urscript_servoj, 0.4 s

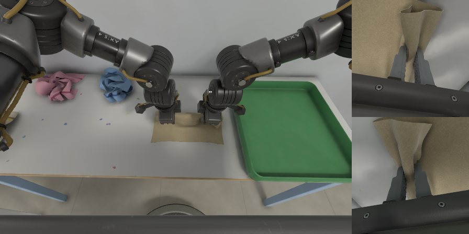R joints 100 17 -120 115 -56 -19 94, 500 -108 33, 28 11 -95, -96 2 -28, 15. L joints 100 3 -119 106 -56 -15 98, 503 17 33, 28 -13 -95, 96 -2 28, 14. Torso joints 644. Base. Head 0 55. Camera 122 0 569, 57 0 -82, 0 -100 0
servoj([1.7531, 0.2934, -2.0940, 2.0114, -0.9807, -0.3268, 1.6489]) # right
rq_move(221) # right
servoj([1.7500, 0.0556, -2.0695, 1.8520, -0.9811, -0.2577, 1.7140]) # left
rq_move(222) # left
set_torso([0.644])
set_base([0.000, 0.000, 0.0000])
set_head([0.0010, 0.9588])

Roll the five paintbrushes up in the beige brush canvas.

servoj([1.7484, 0.3030, -2.0892, 2.0021, -0.9722, -0.3037, 1.6320]) # right
rq_move(224) # right
servoj([1.7454, 0.0607, -2.0651, 1.8376, -0.9780, -0.2278, 1.7000]) # left
rq_move(225) # left
set_base([0.000, 0.000, -0.0001])
set_head([0.0020, 0.9586])
